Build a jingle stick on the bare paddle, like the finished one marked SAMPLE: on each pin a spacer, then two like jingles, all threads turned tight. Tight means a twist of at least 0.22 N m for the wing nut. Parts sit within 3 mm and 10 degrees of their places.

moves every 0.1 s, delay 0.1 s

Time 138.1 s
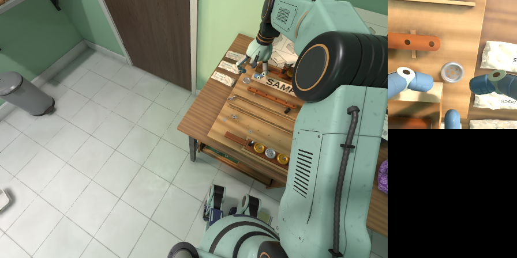C566 R562631383500600499441500581042t500469635i524514632m476514632e558545300

R501507501t500501498
R501507501
R500507501
R500507500
R500506500
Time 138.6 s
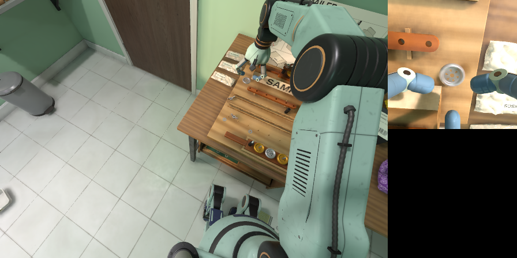C566 R562635383500600500441500581044t500470632i526515632m474515632e559547301

R500506500
R500506500
R500506499
R500506500
R500505500
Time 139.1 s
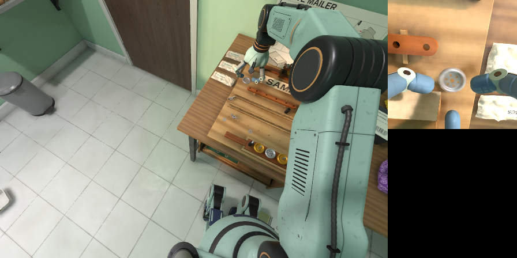C566 R562638383500600500441500581044t500470632i526515632m474515632e559547301

R500503500
hold
hold
R500505500
R500511500
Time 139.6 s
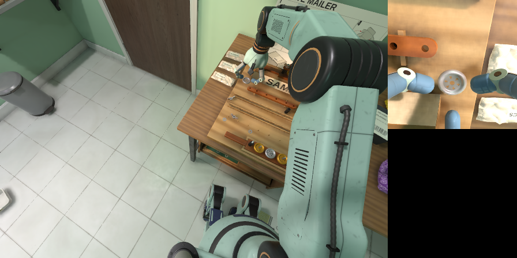C566 R562640383500600500441500581044t500470632i526515632m474515632e559548302

R500512500
R500510500t500503500i496498500m504498500
R500507500
R500504500t500506500i496498500m504498500
Ri496498500m504498500
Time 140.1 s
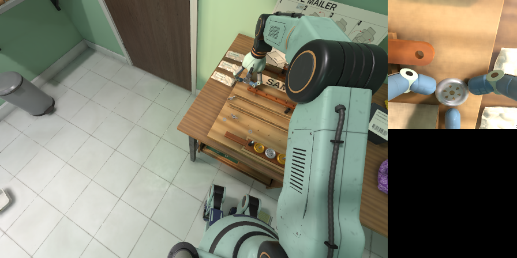C566 R562645383500600500441500581038t500473632i523513632m477514632e559550303

Rt500504500i496498500m504498500
Rt500498500i496498500m499500500
Rt500500499i498499499m502499499
R500500500t500502498i496498497m504497497
R500491500m505497498
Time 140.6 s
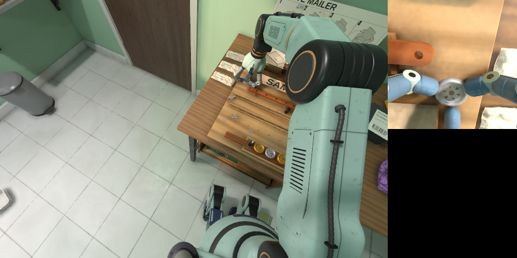C566 R562645383500600500441500581033t500475632i520511632m479512632e559550303

R500480498
R501472489
R503470479
R504477466500501500500
R505488455
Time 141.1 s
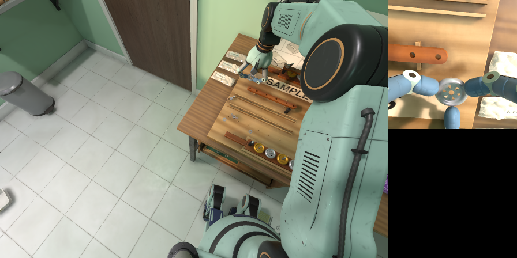C566 R563633377500600501441499581032t500475632i520511632m479512633e559541297

R505495451499501500500
R505498450499502500500
R506499449
R506499449499501500500
R505499450499501500500
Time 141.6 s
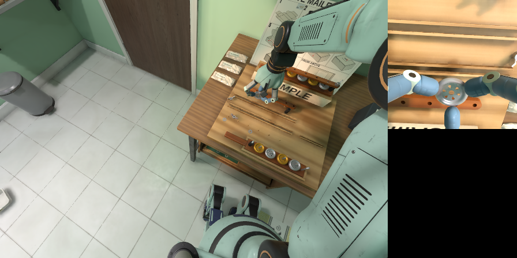C566 R567631349500600501443499582032t500475632i520511632m479512633e560521279

R505500450499502500500
R505499451
R506499450499501500500
R506499451499501500500
R505499451499502500500
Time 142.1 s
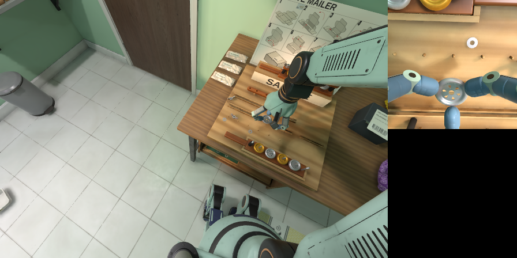C566 R570630319500600501445499584032t500475632i520511632m479512633e560508257

R505500451
R505500456499501500500i497498499m505498497
R504499464
R502499475
R501500488
